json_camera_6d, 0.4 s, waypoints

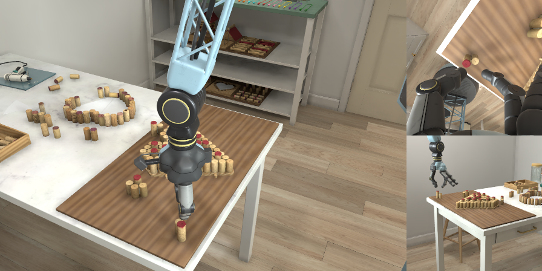R -50 161 875, -3 82 57, -21 -56 80, 30, tips 0 -28 176, 30 125 157, 0 25 178, -30 125 157. Camera 722, 2 -84 -54
{"arm": {"position": [-0.050, 0.161, 0.875], "rotation": [-0.978, 0.090, -0.190, -0.207, -0.560, 0.802], "gripper": 0.030, "thumb": [0.000, -0.028, 0.176], "index": [0.030, 0.125, 0.157], "middle": [0.000, 0.025, 0.178], "ring": [-0.030, 0.125, 0.157]}}

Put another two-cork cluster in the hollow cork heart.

{"arm": {"position": [-0.053, 0.180, 0.863], "rotation": [-0.966, 0.121, -0.230, -0.258, -0.548, 0.796], "gripper": 0.030, "thumb": [0.000, -0.028, 0.176], "index": [0.030, 0.124, 0.157], "middle": [0.000, 0.025, 0.178], "ring": [-0.030, 0.125, 0.157]}}
